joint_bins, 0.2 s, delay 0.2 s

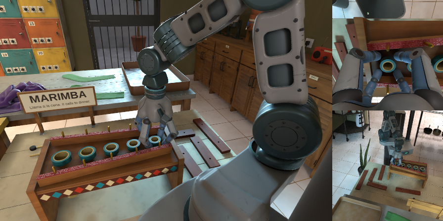R joints 91 -110 12 121 0 46 -4, 367 -62 908, 2 0 -100, 92 38 2, 51, tips 0 -35 157, 35 0 157, 0 35 157, -35 0 157. Torso joints 579. Base. Camera -37 239 1302, 66 -57 -49, -64 -77 2

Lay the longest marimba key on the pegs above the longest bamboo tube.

126 130 120 124 128 140 128 83 128 128 128 128 128 128 128 128 128 128 128 128 128 128 128 128
